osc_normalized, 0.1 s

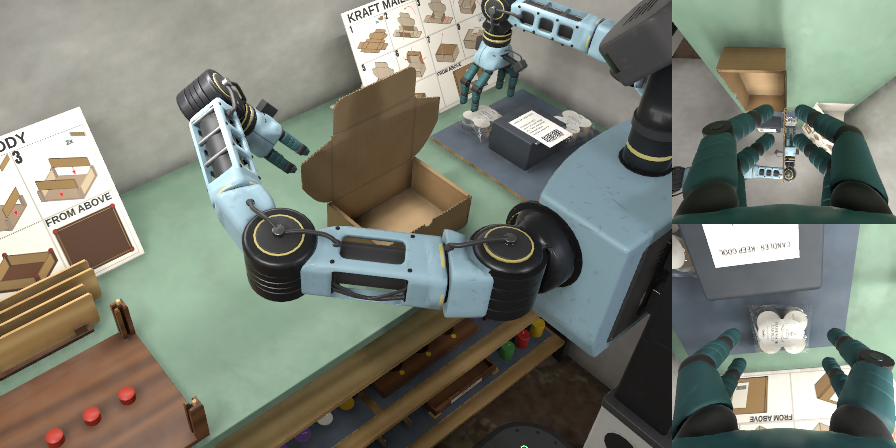R 598 -349 906, -1 0 -100, 9 100 0, 90, tips 19 -53 132, 19 53 131, -19 53 131, -19 -53 131. L 552 222 1041, 0 -64 -77, 100 2 -2, 21, tips 19 19 131, 19 -18 131, -19 -19 131, -19 19 131. Base. Camera -277 773 1808, 57 -45 -69, -62 -79 0

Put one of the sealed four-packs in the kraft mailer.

[0.003, -0.002, -0.072, 0.000, 0.000, 0.000, -0.61, 0.000, 0.000, 0.000, 0.000, 0.000, 0.000, 0.000, 0.000, 0.000, 0.000, 0.000, 0.000, 0.000, 0.000, 0.000, 0.000, 0.000, 0.000, 0.61, 0.000, 0.000, 0.000, 0.000, 0.000, 0.000, 0.000, 0.000, 0.000, 0.000, 0.000, 0.000, 0.000, 0.000, 0.000]
